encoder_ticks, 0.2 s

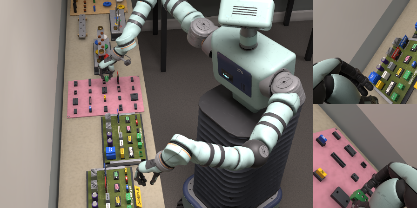R joints 97 115 -114 125 -148 53 -111, 416 -485 875, 0 0 -100, 87 -50 0, 3, tips 13 28 103, 13 50 104, 6 37 55. L joints 81 41 -23 60 101 -102 11, 680 200 1025, 0 0 -100, -71 70 0, 10, tips 13 -28 105, 18 -51 105, 4 -51 106. Torso joints 194. Base. Camera 1195 930 2160, -45 -59 -67, -80 60 0
3154,3361,750,3468,369,2654,786,3,13,28,103,13,50,104,6,37,55,2970,2515,1781,2729,3200,891,2168,10,13,-28,105,18,-51,105,4,-51,106,194,0,0,2048

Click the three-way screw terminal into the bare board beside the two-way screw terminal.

3162,3297,791,3530,314,2777,844,0,14,39,100,15,39,100,6,37,53,2970,2515,1781,2729,3200,891,2168,10,13,-28,105,18,-51,106,4,-51,106,194,0,0,2048
